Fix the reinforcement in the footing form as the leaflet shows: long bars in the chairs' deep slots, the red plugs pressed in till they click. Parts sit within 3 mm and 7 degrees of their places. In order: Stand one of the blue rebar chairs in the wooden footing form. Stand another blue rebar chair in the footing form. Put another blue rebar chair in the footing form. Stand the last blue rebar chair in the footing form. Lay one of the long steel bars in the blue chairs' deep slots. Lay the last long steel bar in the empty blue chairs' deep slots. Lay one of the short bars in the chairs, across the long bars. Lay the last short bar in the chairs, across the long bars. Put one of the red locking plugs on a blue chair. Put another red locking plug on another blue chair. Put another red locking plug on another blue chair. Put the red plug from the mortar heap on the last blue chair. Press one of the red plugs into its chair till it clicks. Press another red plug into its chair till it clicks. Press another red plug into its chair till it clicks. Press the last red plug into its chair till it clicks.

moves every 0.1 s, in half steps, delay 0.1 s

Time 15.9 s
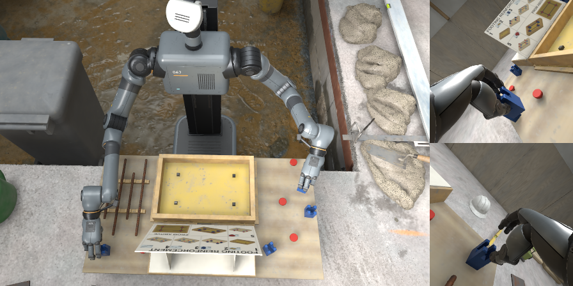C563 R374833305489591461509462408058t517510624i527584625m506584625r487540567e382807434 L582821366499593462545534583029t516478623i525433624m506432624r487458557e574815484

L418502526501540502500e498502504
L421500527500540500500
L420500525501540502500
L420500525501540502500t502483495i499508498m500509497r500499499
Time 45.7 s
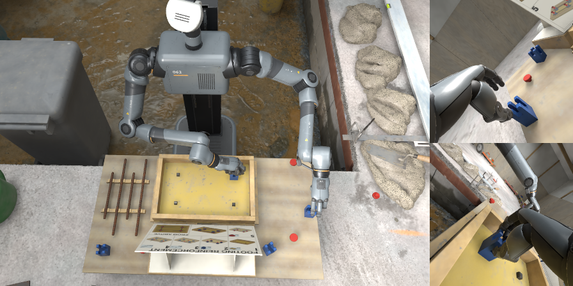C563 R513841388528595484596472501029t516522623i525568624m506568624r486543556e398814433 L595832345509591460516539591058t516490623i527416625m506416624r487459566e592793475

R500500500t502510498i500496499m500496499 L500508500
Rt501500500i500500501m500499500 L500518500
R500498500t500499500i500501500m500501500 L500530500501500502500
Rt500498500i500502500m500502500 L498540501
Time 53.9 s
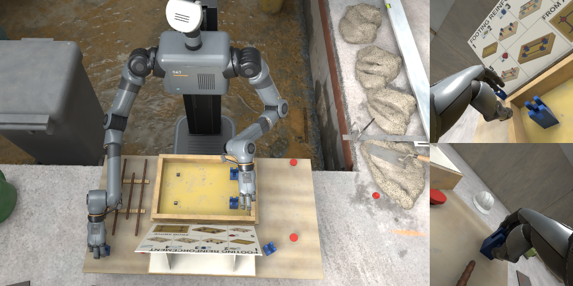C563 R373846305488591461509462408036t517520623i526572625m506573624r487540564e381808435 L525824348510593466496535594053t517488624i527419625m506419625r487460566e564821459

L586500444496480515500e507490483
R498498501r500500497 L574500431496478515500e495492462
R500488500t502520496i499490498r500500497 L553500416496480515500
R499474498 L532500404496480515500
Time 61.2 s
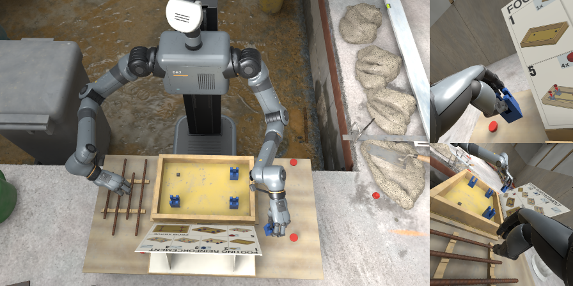C563 R394824363523597487591474468023t517527624i525567625m506567625r487540566e355796462 L548821322490592462473535590018t516470622i525436624m506435625r487458557e561816443

R446512506507462500500 L499502596503540500500t502490498i499507498m500507497
R449526507504464499500 L493502591503540500500t502491498
R463548504503474500500 L481502584501540502500t502492498i500506498m500506497
R478566503503484500500 L469502578501540502500
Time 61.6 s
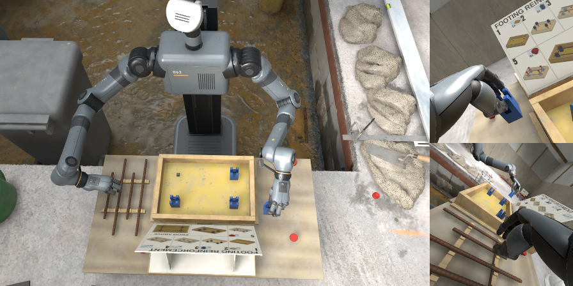C563 R383828365526596497596474493023t517527624i525567625m506567625r487540566e357793452 L547821342480592467500534594018t516470622i525436624m506435625r486457556e576812463

R491558501 L457500567501538502500
R497538500 L445500558501538502500t502490498
R500520500 L433500550501540502500t503488497i499507498m500507497
R501510502 L422502543500540500500t503486496i499508498m500508497
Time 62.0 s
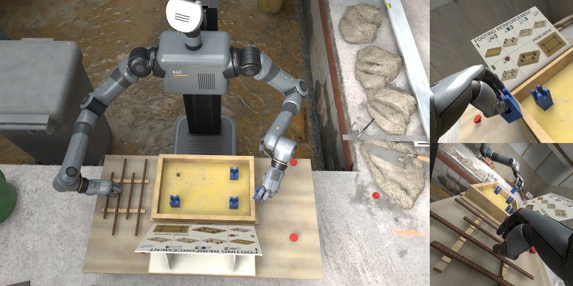C563 R381839365526596499596474497023t517527624i525567625m506567625r487540566e360796449 L536821356471592474527534590018t516471622i525436624m506435624r486457556e583806473

R500502500 L413502537500538500500t503485496i499509498m500509497
L408500533501538502500
L408500533501538502500
L408500533501540502500t502489498i499508498m500508497
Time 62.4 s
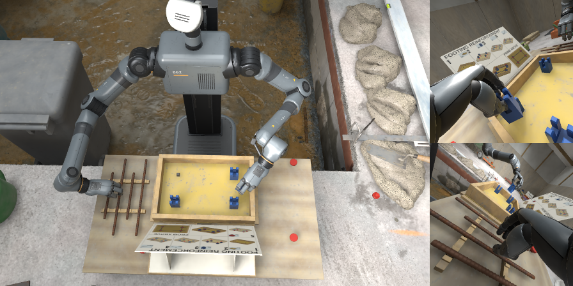C563 R381839365526597499597474497023t517527624i525567625m506567625r487540566e360796449 L517821364465592483551534579017t516470622i525436625m506436625r486457556e586802471

L408498533501540502500t502491498i499507498m500507497
L410498532500538500500t502493499i500506499m500506498
L408500533500538500500t502495499i500504499m500505498
L408500533501538502500t501496499m500504498
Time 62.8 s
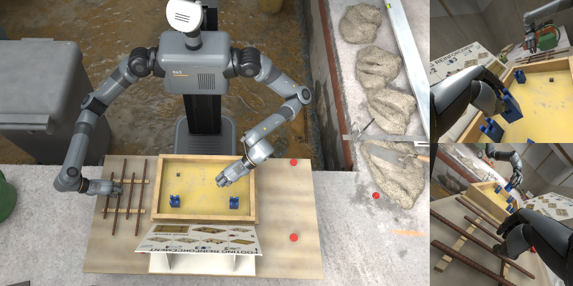C563 R381839365526597499597474497023t517527624i525567625m506567625r487540566e360796449 L497821372462592494572534561018t516471623i525436625m506436625r486457556e585802461

L407498531501538502500t501498500i500503499m500503499r500500501
L407498531500538500500t501499500i500502499m500502499r500501502
L407498534500538500500r500501503
L408498533501538502500r500501503
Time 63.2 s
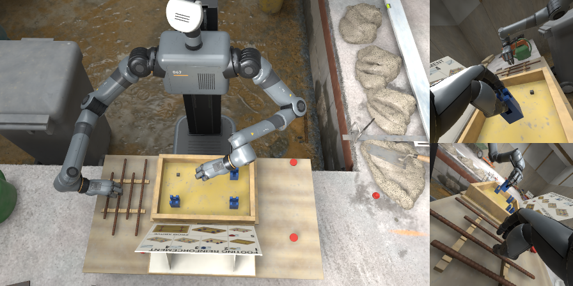C563 R381839365526597499597474497023t517527624i525567625m506567625r487540566e360796449 L476821379462592506586534538020t517472623i525436625m506436625r487458557e578804448

L408498533500538503500t501496499i500503499m500503498
L410500532498538501500t501493499i500504499m500504498r500500499
L419506528500534500500t501492498i500505499m500505498r500499498
L431512524500528500500t502488497i499507498m500507497
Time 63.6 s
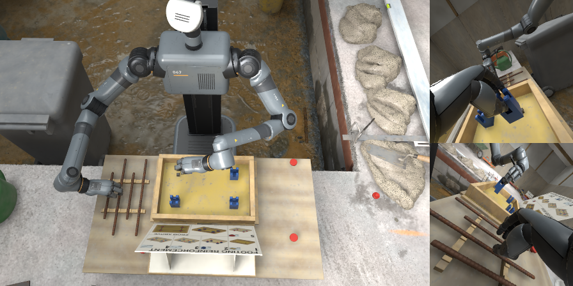C563 R381839365526597499597474497023t517527624i525567625m506567625r487540566e360796449 L457822386464592516593534512019t517471623i525436624m506436625r487458559e566806434

L455520517500516500500
L479522508500508500500t502490497r500500499
L494516502t501491498i500506499m500506498
L500506500
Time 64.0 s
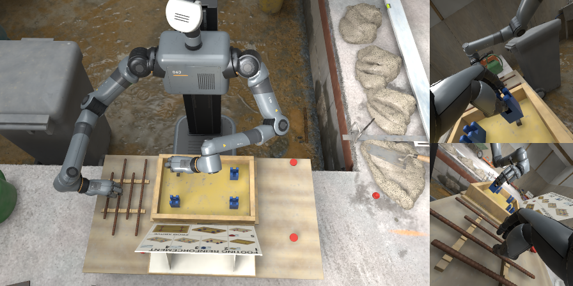C563 R381839365526597499597474497023t517527624i525567625m506567625r487540566e360796449 L448826389467592521594534501018t517470622i525436624m506436624r486458557e558807428

hold
hold
Lt502494499i500504499m500505498
Lt501496499m500504498
L500502500t501498500i500502499m500503499
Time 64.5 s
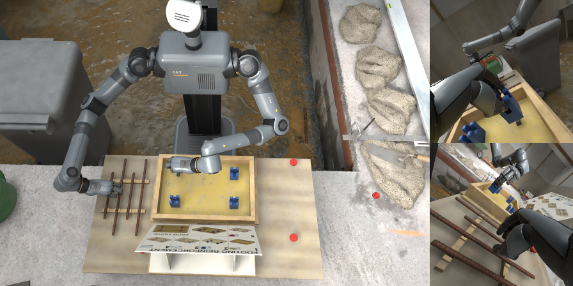C563 R381839365526597499597474497023t517527624i525567625m506567625r487540566e360796449 L448826389467592520594534501018t516471623i525436625m506436625r486458557e558807428

L498508501497498502500t501498500r500500501
L496514501492496503500m500502499r500500502
L494526502489494505500t501495499i500503499m500503498
L493536500487494506500t501493499i500504499m500504498r500500501
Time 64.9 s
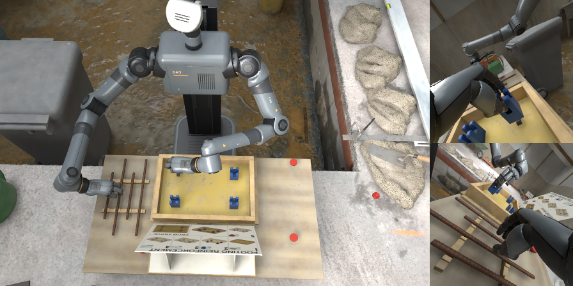C563 R381839365526597499597474497023t517527624i525567625m506567625r487540566e360796449 L448828389465592517594535501019t517472623i525436625m506436625r487458558e558808430

L494538502489496505500t501492498m500505498r500500499
L497534500494498502500t501489498i500506499m500506498
L500528500r500500498
L500522500
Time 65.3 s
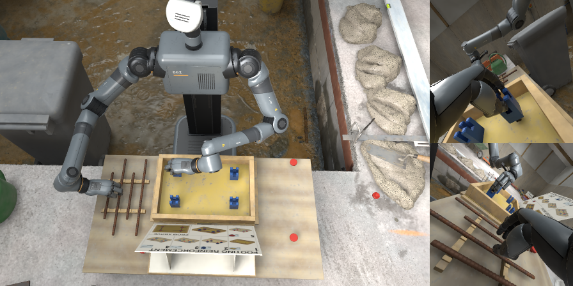C563 R381839365526597499597474497023t517527624i525567625m506567625r487540566e360796449 L446836389462592510592538502018t517471623i525436625m506436625r487458558e558812434

L500518500t501492498
L500516500t501495499i500505499m500505498
L500512500t501497499i500504499m500504498
L500508500t501498500i500503499m500503499r500500501
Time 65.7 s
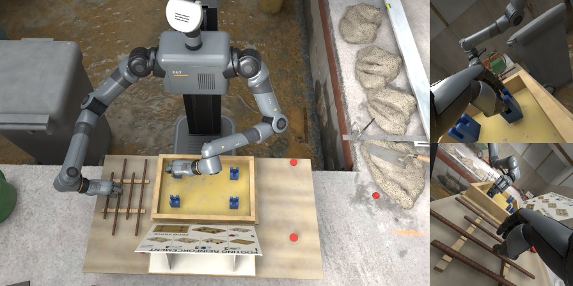C563 R381839365526597499597474497023t517527624i525567625m506567625r487540566e360796449 L446840389462592510592538502018t516471623i525436625m506435625r486458557e558813435

Lt501499500i500502499r500501503
hold
Lt501498500r500501503
Lt501497499i500503499
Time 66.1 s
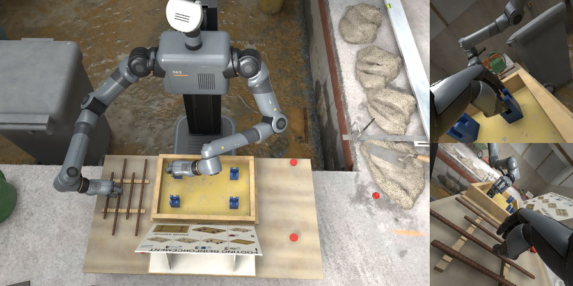C563 R381839365526597499597474497023t517527624i525567625m506567625r487540566e360796449 L446841389462592510593538502019t516471623i525435625m506435625r487459559e558813435

R500502500 Lr500499500
R503512500 L501500502t500499500i500501500m500501500r500500499
R504526502 L501498502t500501500i500499500m500499500
R504542502 L500498500t500502500i500498500m500498500
R504552502t500504500i500496500m500497500 Lt500503500i500498500m500498500
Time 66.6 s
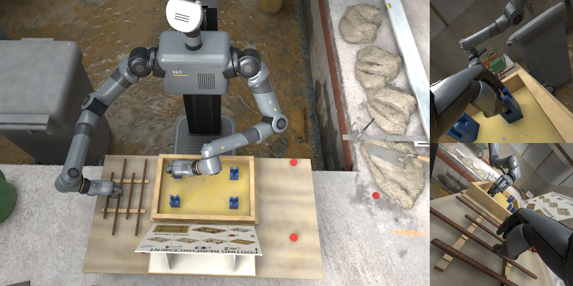C563 R381842365526597499597474497023t517527624i525567625m506567625r487540566e360797449 L446841389462592510593538502020t516472623i525435625m506435625r487459559e558813435

R503546500t500506500i499493500m500495500 Lt500504501i500497500m500497500
R500534500m500495500 Lt500508501i501493500m500493500r500500501
R500518500t500506500i499493500m500495500 Lt500516501i501488500m500488500r500501504
Rt500505500i499493500m500495500 Lt501524500i501485500m500485500r500501505
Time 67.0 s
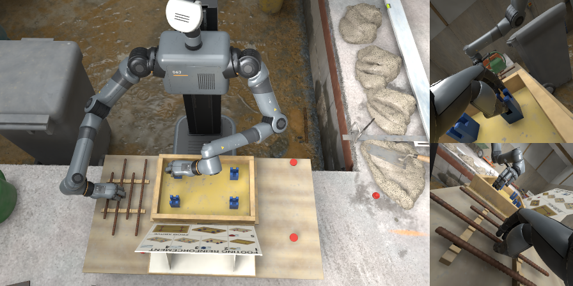C563 R382852365526597499596474497014t517532624i525561625m506563625r487540566e363800448 L446841389462592510593538502025t516473623i525431625m506431625r487459559e558813435

Rt500505500i499493500m500495500 Lt501531499i501484500m500485500r500501505
Rt500501500i500498499m500494500 Lt501530498r500500504
Rt500505498i500494498m500498499 L503506500500500500500t501524497
R500500500500498500500t501512496i499492497m500497498r500500498 Lt501514498
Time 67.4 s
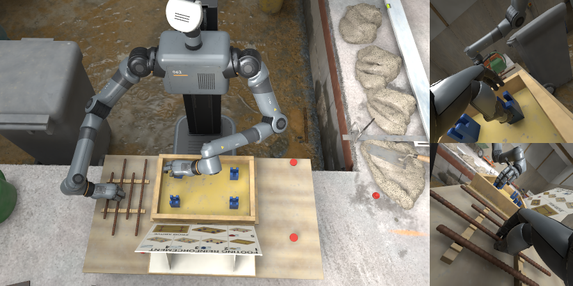C563 R382852365526597499596474497008t517534625i524557626m506558625r487540566e363800448 L446840389462592509593538502066t516496623i527413625m506414625r487460565e558813435

Rt502518494i499490497m500495497r500500497 Lt500493501
Rt502518494i499490496m500494497 L498498501t499486503
Rt502518494i499489496r500500497 Lt499486502
R501494502r500500497 L500496500
